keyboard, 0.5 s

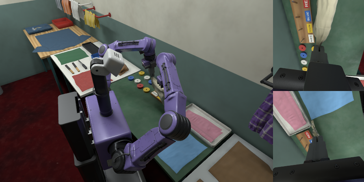R 155 618 736, 13 99 5, -92 14 -36, 2. L 80 618 925, 13 99 5, -92 14 -36, 2. Base. Camera 887, -2 63 78, 100 3 0

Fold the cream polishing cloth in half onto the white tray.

R> x1 L> x1
